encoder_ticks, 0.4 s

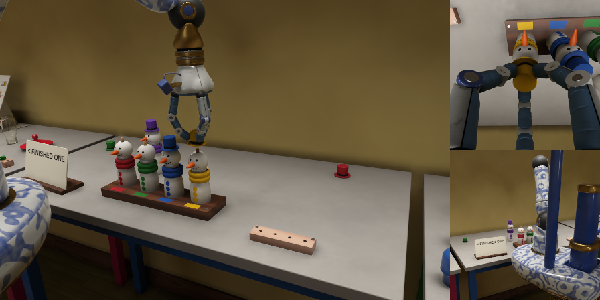R joints 32 24 -35 103 15 57 -108, 285 -383 185, -1 -1 -100, 81 59 -2, 24, tips 0 -19 147, 17 10 146, -19 10 147. Torso joints 473. Base. Camera -455 -538 392, 94 12 -31, 11 -99 -4
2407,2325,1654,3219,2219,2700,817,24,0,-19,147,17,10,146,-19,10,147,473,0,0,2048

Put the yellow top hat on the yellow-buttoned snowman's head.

2408,2333,1659,3233,2224,2674,815,9,0,-7,141,5,3,140,-5,0,139,473,0,0,2048
